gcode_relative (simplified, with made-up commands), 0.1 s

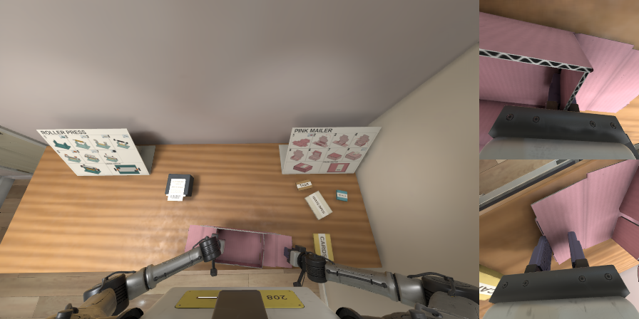R 78 -243 30, 15 28 -95, 13 95 30, 31. L 116 116 16, 0 0 -100, 11 99 0, 3. Base. Head 0 69. Camera 216 0 908, 36 0 -93, 0 -100 0

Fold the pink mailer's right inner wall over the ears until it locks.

T1 G91 G1 X0.7 Y0.6 Z4.1 A3.0 B3.0 C1.4 S30.0
T2 G91 G1 X0.0 Y0.0 Z0.0 A0.0 B0.0 C0.0 S0.2
